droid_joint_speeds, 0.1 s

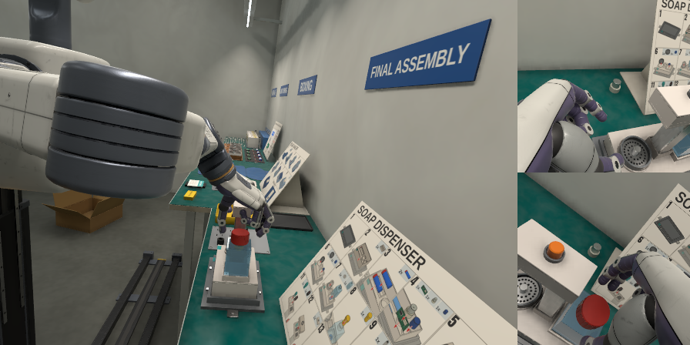R joints 91 39 -100 127 -133 73 -87, 474 -55 172, -2 13 -99, 99 12 0, 66, tips 15 6 124, 24 87 125, 6 87 125, -10 41 65, -22 39 59. L joints 51 69 -74 126 41 -27 92, 473 124 150, 1 -74 -67, -100 -1 0, 28, tips 15 -17 124, 15 -76 125, 6 -44 74, -10 -40 66, -21 -39 60. Torso joints 689. Base. Camera 441 -680 447, 9 97 -22, 99 -6 12

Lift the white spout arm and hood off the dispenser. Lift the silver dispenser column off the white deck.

[0.27, -0.17, 0.18, -0.13, 0.42, 0.30, -0.08, 0.43, 0.000, 0.000, 0.000, 0.000, 0.000, 0.000, 0.000, 0.000, 0.000, 0.000, 0.000, 0.000, 0.000, 0.000, 0.000, 0.01, -0.01, 0.00, -0.01, 0.01, 0.00, -0.01, 0.71, 0.000, 0.000, 0.000, 0.000, 0.000, 0.000, 0.000, 0.000, 0.000, 0.000, 0.000, 0.000, 0.000, 0.000, 0.000, 0.000, 0.000, 0.000, 0.00]
